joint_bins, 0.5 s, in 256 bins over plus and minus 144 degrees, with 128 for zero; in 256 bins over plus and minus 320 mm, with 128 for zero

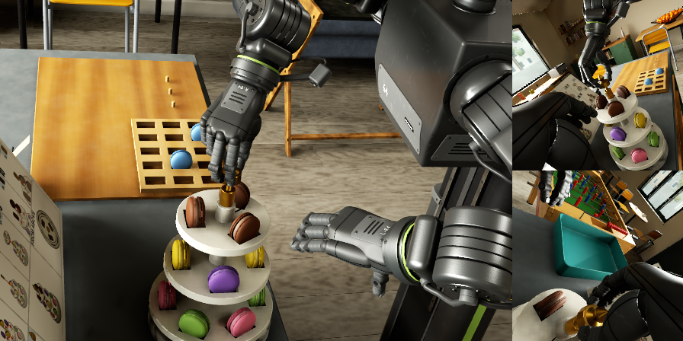R joints 107 2 -93 95 79 -59 49, 434 189 285, 0 0 -100, 62 79 0, 22, tips 13 21 104, 20 54 105, 6 56 105, -8 36 48, -18 34 44. L joints -49 69 70 114 128 -80 -33, 336 376 298, -3 -36 -93, -66 71 -25, 81, tips 13 10 103, 18 -89 104, 3 -90 105, -11 -90 102, -24 -88 86. Torso joints 769. Base. Camera 616 906 804, -24 -79 -57, -97 19 14

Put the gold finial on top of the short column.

127 128 127 128 127 129 129 23 128 128 128 128 128 128 128 128 128 128 128 128 128 128 128 128 128 128 128 128 128 128 255 128 128 128 128 128 128 128 128 128 128 128 128 128 128 128 128 128 128 128
